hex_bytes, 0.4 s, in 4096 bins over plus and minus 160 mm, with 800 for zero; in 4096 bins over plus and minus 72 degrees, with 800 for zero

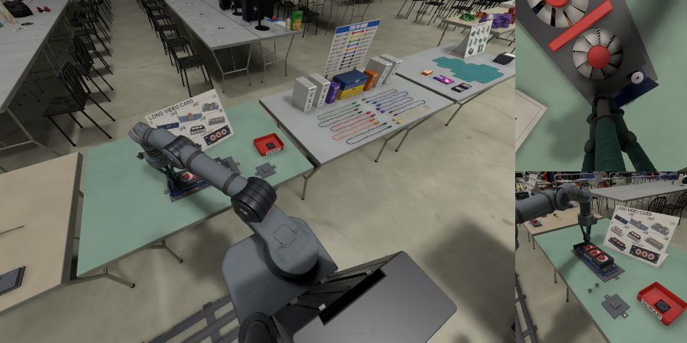R -449 747 515, 0 100 0, 61 0 -79, 10. Base. Camera 800, 0 80 59, 100 0 0

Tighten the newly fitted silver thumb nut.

8027FE8007FD7FEDA5EA6800800800
